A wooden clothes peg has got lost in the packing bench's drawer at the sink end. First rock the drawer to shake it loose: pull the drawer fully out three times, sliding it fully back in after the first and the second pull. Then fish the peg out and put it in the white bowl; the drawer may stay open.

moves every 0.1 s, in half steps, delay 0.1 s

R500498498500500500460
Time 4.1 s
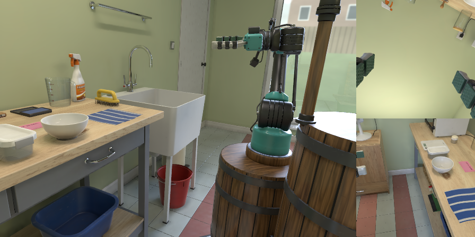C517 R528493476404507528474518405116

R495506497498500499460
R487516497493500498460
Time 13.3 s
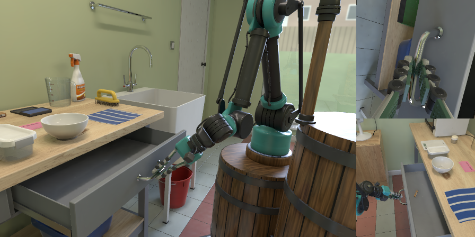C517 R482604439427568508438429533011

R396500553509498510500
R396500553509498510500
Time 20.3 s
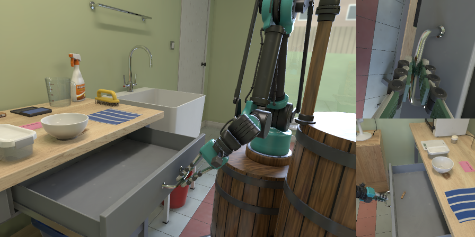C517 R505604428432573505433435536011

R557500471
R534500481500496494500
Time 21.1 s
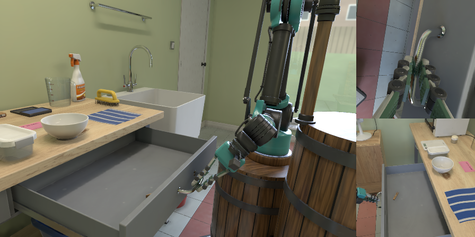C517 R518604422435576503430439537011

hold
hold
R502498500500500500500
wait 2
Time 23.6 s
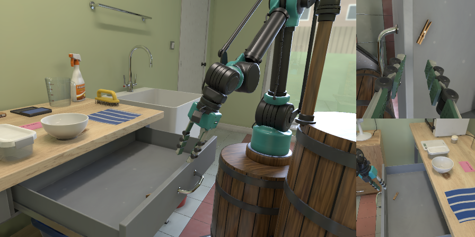C517 R506579425466594507427469561034

R416554503490528468500
R441566496492522475500
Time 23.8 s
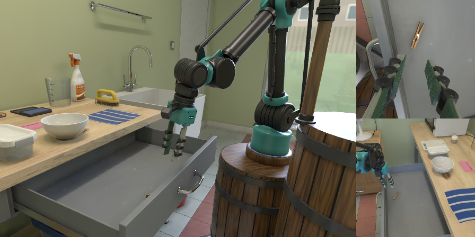C517 R491580426486599504434488574034

R468556496494514485500
R486536495496508493500
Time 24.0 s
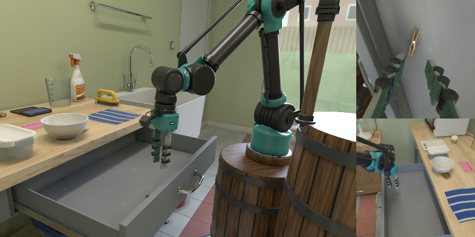C517 R484588426496600502439497580034

R498516499
hold
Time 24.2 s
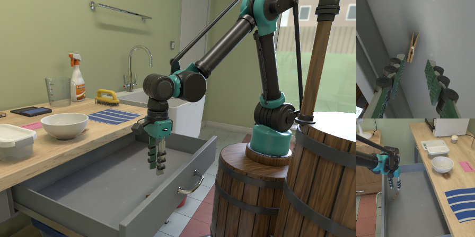C517 R482592426500600500442500582034

hold
R502496500500500500500
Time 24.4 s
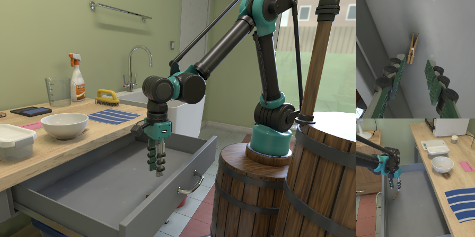C517 R482593426500600500442500582034

R501498498
R501508498
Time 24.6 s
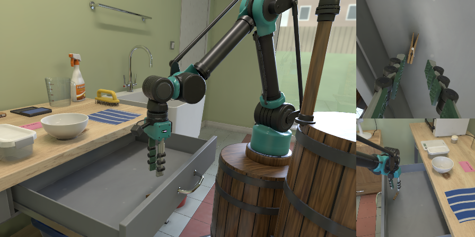C517 R482593426500600500442500582034

R503522497
R505542495500502500500
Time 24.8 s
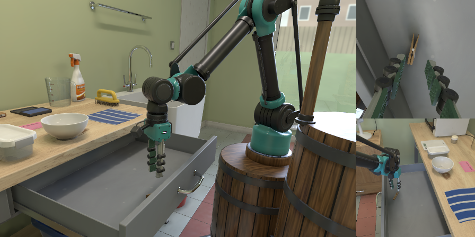C517 R482594425500600500442500582034

R504560493
R505566495
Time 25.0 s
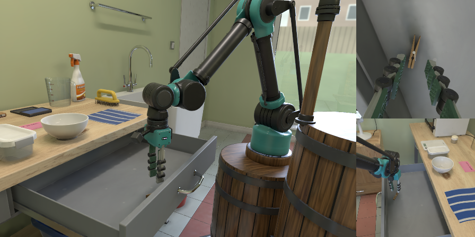C517 R483600425500600500443500582034

R503562497
R503544497
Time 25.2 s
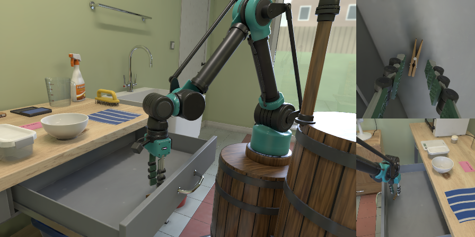C517 R483606424500600500443500582034

R502526500
R502510500
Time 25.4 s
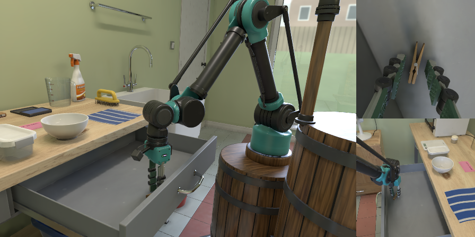C517 R483611424500600500443500582034

hold
hold
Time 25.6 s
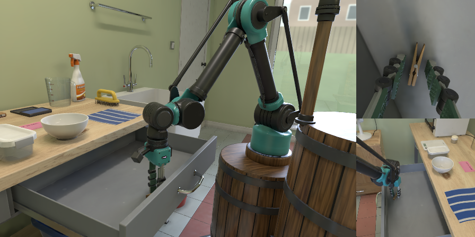C517 R483613424500600500443500582034

R502498501500500500466
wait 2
R500498500
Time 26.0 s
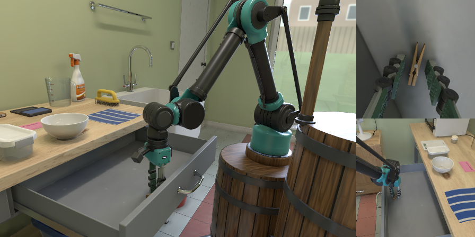C517 R483613424500600500443500582034

hold
hold
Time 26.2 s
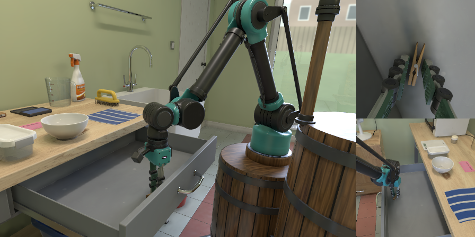C517 R483613424500600500443500582016

hold
hold
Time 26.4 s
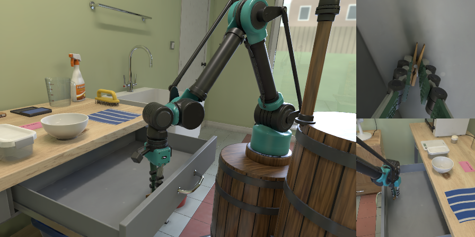C517 R483613424500600500443500582011

hold
hold
R500484500
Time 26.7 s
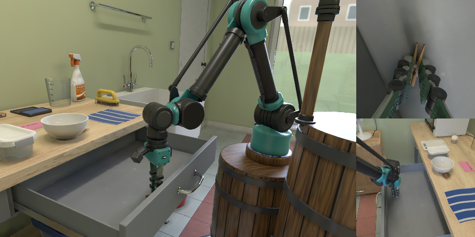C517 R483613424500600500443500582011

R497466503
R484442508
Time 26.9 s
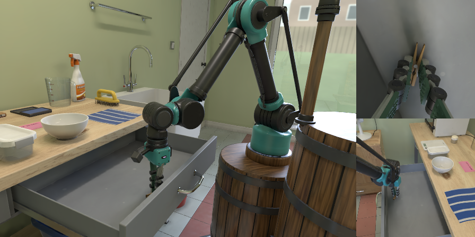C517 R483612424500600500443500582011

R466422513
R447406520499504502500
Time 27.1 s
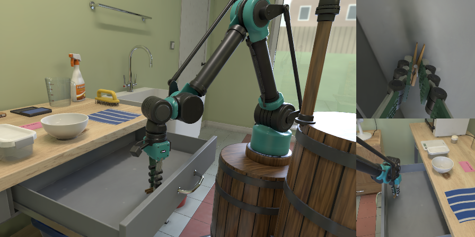C517 R481606425500600500443500582011

R432400525498506507500
R423402530497508511500
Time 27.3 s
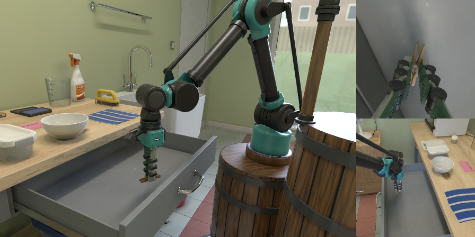C517 R478599426500600500443500582011

R418406533496512516500
R412408535492514518500
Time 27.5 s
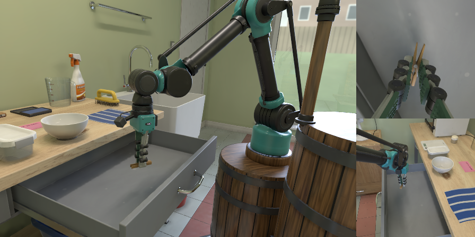C517 R470589429498600499445500584011

R410410535490516519500
R406414536491518521500
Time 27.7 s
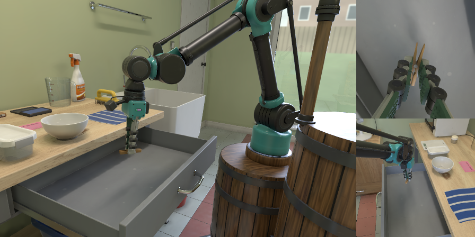C517 R458577433491600496451499587011

R404418537493518522500
R402422537493518522500
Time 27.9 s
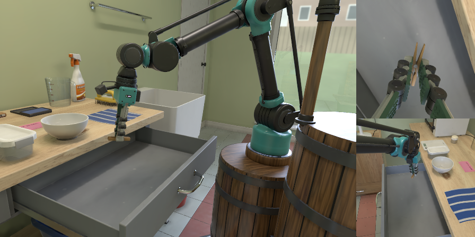C517 R448568437485599494456499590011

R398426538491518521500
R392434540491516521500
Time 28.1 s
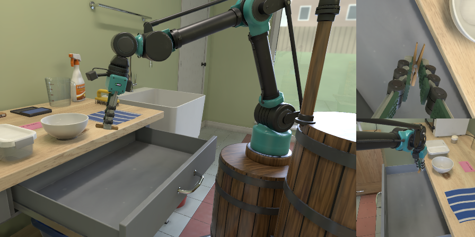C517 R438560441477597493462498593011

R390444538493514520500
R395460535494512518500
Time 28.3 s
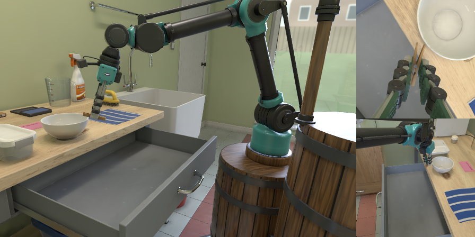C517 R427553445471595491468499595011

R406472530495510514500
R431482522496508509500
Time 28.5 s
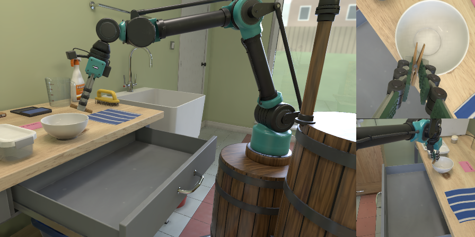C517 R415548449465593490472500596011

R458490513
R481494505
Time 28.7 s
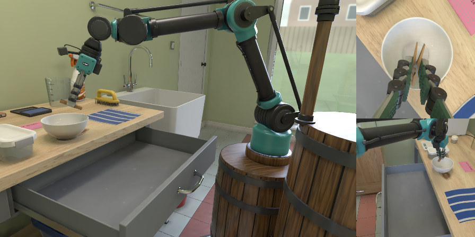C517 R407546451462592490475500597011

R494496501500500502500
hold
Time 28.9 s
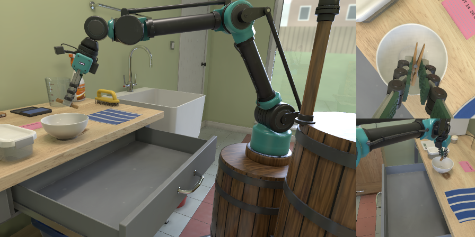C517 R405546452461592490475500597011

hold
R500506498
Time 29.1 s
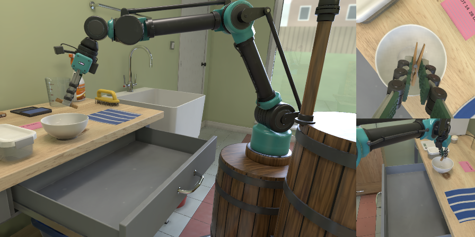C517 R405546452461591490475500597011

R495518497
R491536496
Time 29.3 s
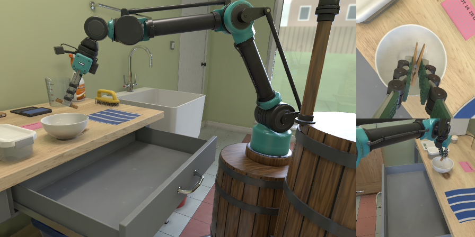C517 R405546452461591490475500597011

R486550495
R482562494
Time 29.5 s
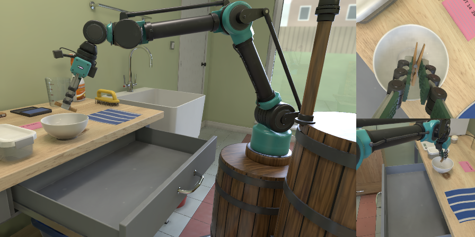C517 R403550452461591490475500597011

R480568495
R484556496
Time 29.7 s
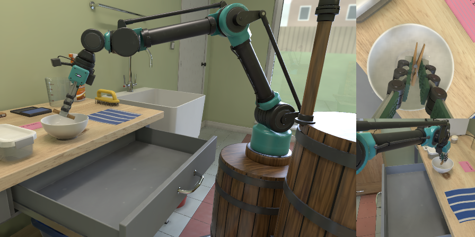C517 R401557451461591490475500597011

R489540497
R493524498
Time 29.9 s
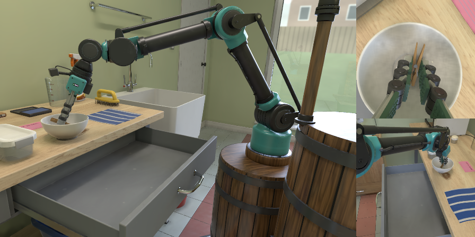C517 R399564451461591490475500597011

R498514499500500500517
R500506500
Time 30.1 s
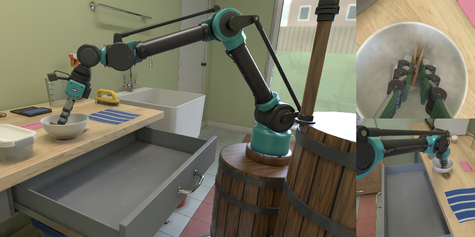C517 R398567450461591490475500597011

hold
hold
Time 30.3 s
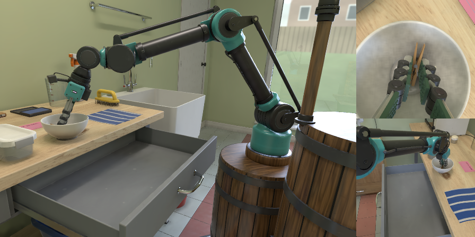C517 R398569450461591490475500597011

hold
hold
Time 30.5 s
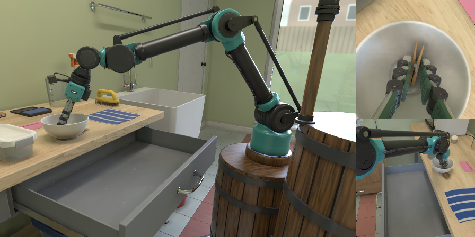C517 R398569450461591490475500597013

hold
hold
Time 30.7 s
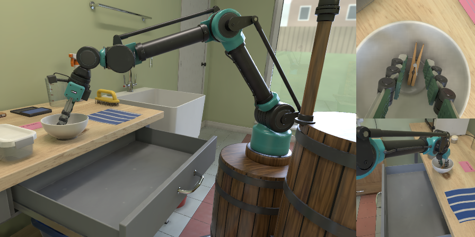C517 R398569450461591490475500597028

R506486500
R509474502
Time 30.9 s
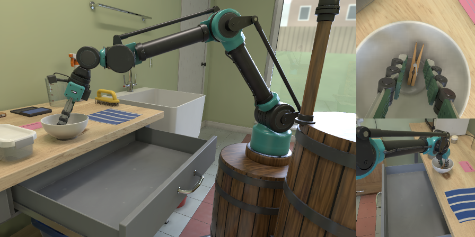C517 R398569450461591490475500597028

R515454502
R522436505500500500540
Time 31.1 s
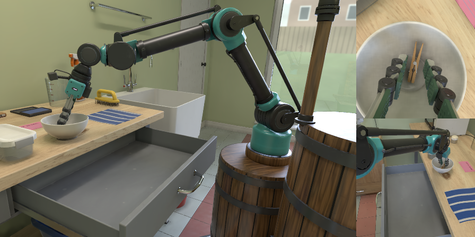C517 R399565451461591490475500597028

R533418506500500500540
R539410509500500502540
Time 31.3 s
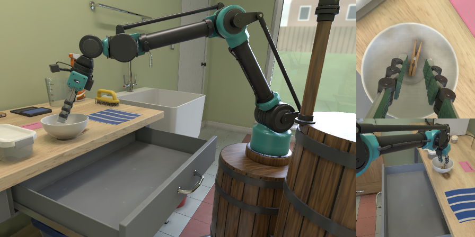C517 R400560451461592490475500597028

R552412511500500502540
R564422515500500500534
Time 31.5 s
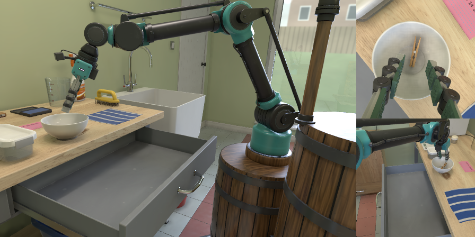C517 R404551452461591490475500597036

R566436516
R559452514
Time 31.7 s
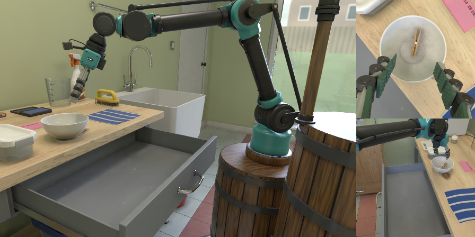C517 R413541454461591490475500597068

R544468510
R526480506
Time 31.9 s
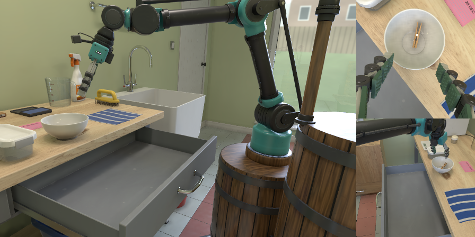C517 R418536455461591490475500597070

R513488503
hold
